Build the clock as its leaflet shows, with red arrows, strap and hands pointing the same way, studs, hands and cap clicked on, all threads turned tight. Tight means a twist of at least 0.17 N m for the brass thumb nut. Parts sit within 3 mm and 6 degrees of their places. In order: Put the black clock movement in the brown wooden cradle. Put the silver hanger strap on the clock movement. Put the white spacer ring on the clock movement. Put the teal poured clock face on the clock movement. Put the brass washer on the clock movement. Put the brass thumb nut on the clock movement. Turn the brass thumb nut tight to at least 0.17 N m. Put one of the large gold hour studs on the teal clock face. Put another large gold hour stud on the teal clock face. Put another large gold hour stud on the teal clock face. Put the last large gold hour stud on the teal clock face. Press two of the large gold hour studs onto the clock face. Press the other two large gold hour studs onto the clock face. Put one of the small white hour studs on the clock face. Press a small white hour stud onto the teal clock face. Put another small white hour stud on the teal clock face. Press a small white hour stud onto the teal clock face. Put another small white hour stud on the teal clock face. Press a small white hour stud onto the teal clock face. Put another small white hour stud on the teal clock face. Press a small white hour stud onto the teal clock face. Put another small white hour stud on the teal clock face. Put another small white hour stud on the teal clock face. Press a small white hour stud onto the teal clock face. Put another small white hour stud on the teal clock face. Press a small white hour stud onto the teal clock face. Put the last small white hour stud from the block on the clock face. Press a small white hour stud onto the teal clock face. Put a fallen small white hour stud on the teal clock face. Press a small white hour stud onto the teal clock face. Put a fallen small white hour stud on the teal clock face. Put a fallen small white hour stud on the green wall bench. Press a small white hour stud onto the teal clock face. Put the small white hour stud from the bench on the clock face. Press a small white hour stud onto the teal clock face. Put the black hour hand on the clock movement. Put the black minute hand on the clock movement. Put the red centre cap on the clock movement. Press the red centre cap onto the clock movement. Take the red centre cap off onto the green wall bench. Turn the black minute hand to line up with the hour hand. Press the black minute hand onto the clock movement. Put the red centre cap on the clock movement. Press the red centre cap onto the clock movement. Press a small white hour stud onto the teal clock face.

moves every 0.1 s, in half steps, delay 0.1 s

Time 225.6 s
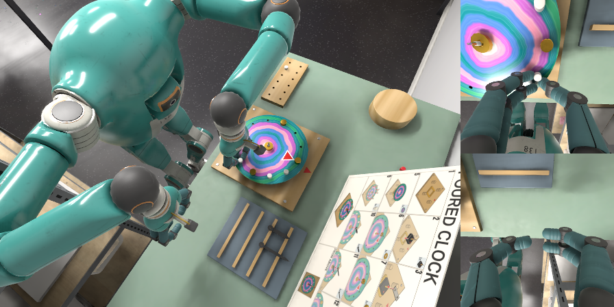C565 R454660281500600500455500411015t500483630i512515630m488516630e385610252 L488674326500600499447500415003t500510645i512488647m488494646e518620394

Lt500497498i500504499m500501499
Lt500497499
Lt500499500i500501500m500501500
Lt500501501i500499500m500498501
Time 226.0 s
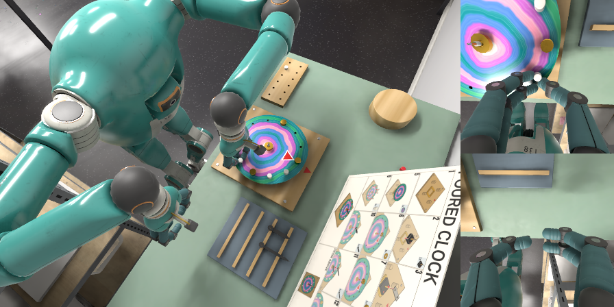C565 R454660281500600500455500411015t500483630i512515630m488516630e385610252 L488674326500600499447500415002t500510645i512488647m488495645e518620394

Lt500503500i500498500m500497501
Lt500504500i500497500m500495500
Lt500505500i500496500m500494500
Lt500505500i500495500m500492500
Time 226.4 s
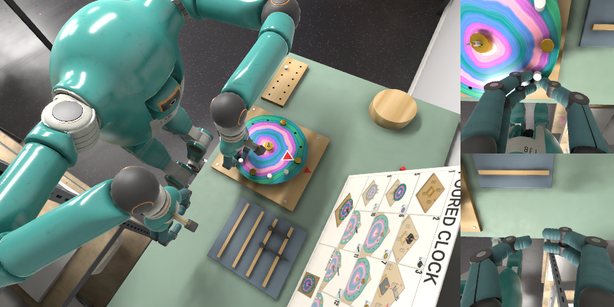C565 R454660281500600500455500411015t500483630i512515630m488516630e385610252 L488675326500600500447500415008t500513645i512485647m488491646e518620394

Li500498500
Li500501500
Li500501500
L500498500
L500490500
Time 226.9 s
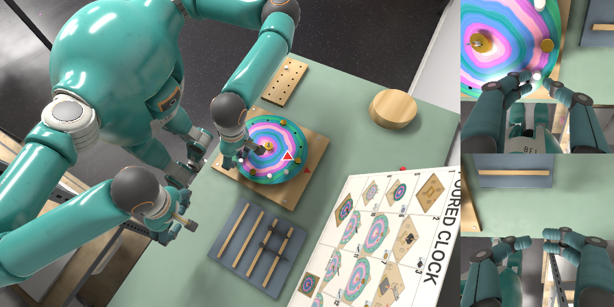C565 R454660281500600500455500411015t500483630i512515630m488516630e385610252 L488675326500600500447500415017t500517645i512483647m488484646e518620394

R502500502 L502480502
R512506516500502500500 L506472510500494500500
R529512534500504500500 L512472526500486500500
R547520555502506500500 L529484560500468500500
